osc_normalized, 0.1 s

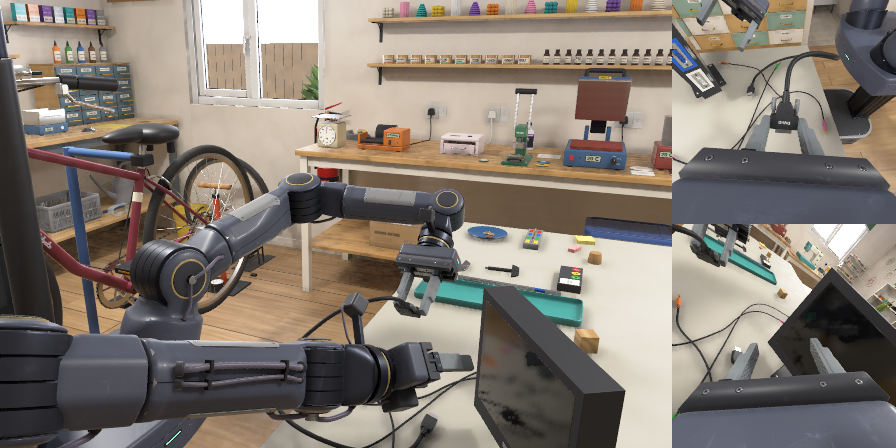R 565 188 939, 41 85 -34, 78 -13 62, 74. L 442 407 920, -2 -80 -60, -99 9 -9, 39. Camera 751 -471 1358, -45 84 -29, 88 47 0

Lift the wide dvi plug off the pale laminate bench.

[-0.031, 0.065, 0.010, 0.062, -0.027, 0.054, -0.27, 0.020, -0.032, 0.020, -0.080, -0.066, -0.048, 0.97]
